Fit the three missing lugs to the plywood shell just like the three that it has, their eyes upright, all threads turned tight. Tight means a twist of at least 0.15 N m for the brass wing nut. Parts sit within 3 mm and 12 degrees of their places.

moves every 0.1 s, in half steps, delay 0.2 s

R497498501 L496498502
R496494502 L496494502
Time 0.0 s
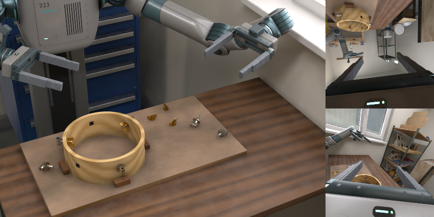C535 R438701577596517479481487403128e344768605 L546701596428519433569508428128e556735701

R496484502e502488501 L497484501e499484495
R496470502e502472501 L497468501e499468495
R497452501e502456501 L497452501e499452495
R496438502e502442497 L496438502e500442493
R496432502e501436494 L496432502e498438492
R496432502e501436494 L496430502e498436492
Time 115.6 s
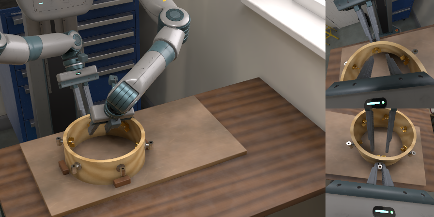C535 R442768614525583450410500455015e377681586 L450767601462580546588516544046e512694646

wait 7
L498498503
hold
hold
L491498515496502502500
L483498527
L481498531
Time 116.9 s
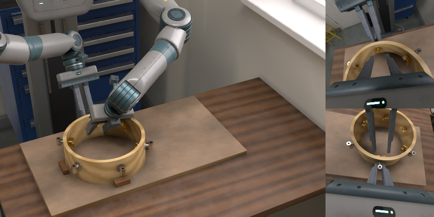C535 R442768614525583450410500455015e377681586 L449767601460580545588519544046e512694646

L486498527499500502500
hold
hold
hold
hold
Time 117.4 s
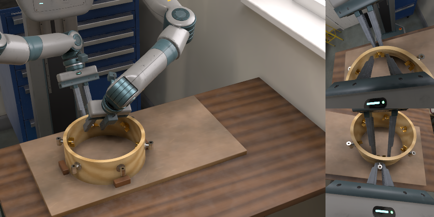C535 R442768614525583450410500456015e377681586 L446767606459580544588521543046e515695648

L498498503500500500460
L498498503500500500460
L498498503499500502465
hold
L498498503497500505500
L498498503494500513500
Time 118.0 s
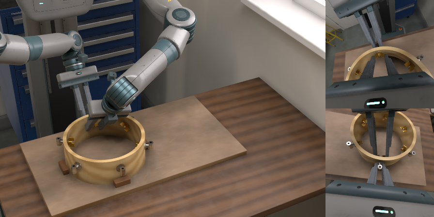C535 R442768614525583450410500455015e378681586 L446768606459580544588521543035e516695648

L496498502489500522500
L496498502486500527500
L496498502488500523500
L498498503492500516500
hold
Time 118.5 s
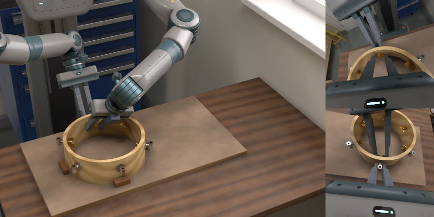C535 R442768614525583450410500455015e378681586 L446767606451578539585532542035e520699653

hold
hold
hold
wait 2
R500498500 L499496502500500500511
R501498498
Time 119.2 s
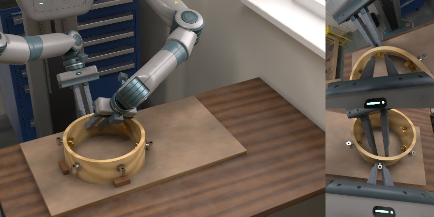C535 R442768614525583450410500456015e378681586 L446767606447576537583538541035e521700654

R502498497
R503496495 L501496498
L505498489502500497500
L512500479505500491500
R501498494 L521498480513500475500e454464456
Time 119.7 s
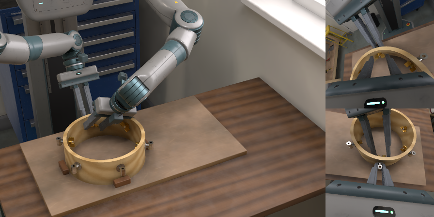C535 R442768614525583450410500456015e377681586 L446767605447576538583537541046e521700654

L529494487520500459500e440450445
L532486501524500449500
L532484510522500448460
L520486517516500463460
L508492521508502479460
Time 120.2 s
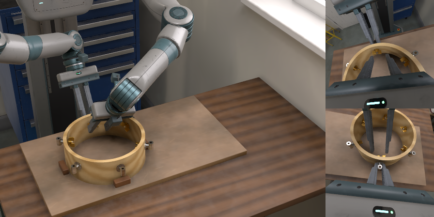C535 R442768614525583450410500455015e377681586 L451766603467581548589510544046e512691645

L498498522502500492484
L493500524
L493506519500500500500
L496514514
L498522508
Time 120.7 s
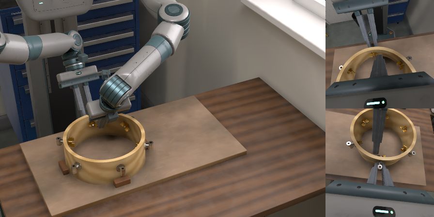C535 R442768614525583450410500456015e377681586 L452765607475582551590500544000e511690644

L500526504
L499530502
L500536500
L498538499
L494536499
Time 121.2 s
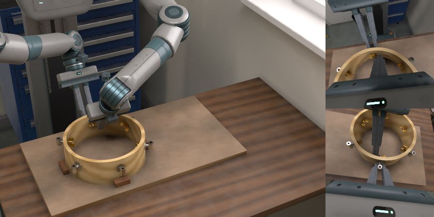C535 R442768614525583450410500456015e377681586 L451769608474582551590501544000e510692644

L491534499
L485528498e481510493
hold
hold
hold
